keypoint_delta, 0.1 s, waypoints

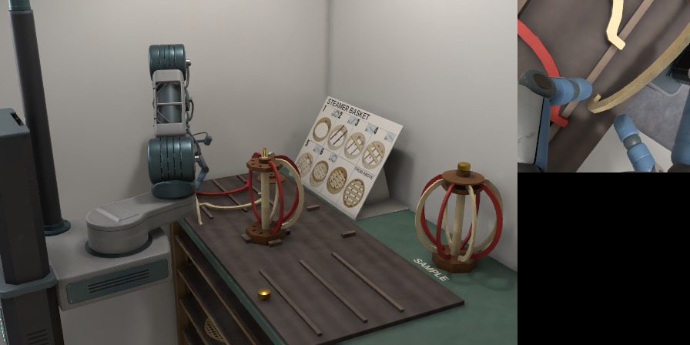R -233 691 1766, 9 96 -26, -95 0 -30, 41, tips 0 -30 157, 124 0 138, 0 30 158, -124 0 138. Base. Camera 753, -1 35 94, 100 2 0

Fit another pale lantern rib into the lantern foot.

R500500499489501498512501505t500506500i499500501m500493500r500500500 B500500500
